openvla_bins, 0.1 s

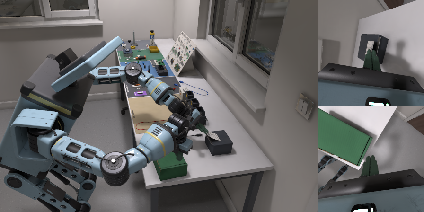R 92 234 1229, 7 78 62, 83 31 -47, 0. L 249 135 1451, 76 63 16, -64 71 29, 0. Base. Camera 1746, 1 -85 -53

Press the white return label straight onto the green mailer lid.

128 128 128 128 128 128 12 123 125 122 129 129 126 0 128 128 128
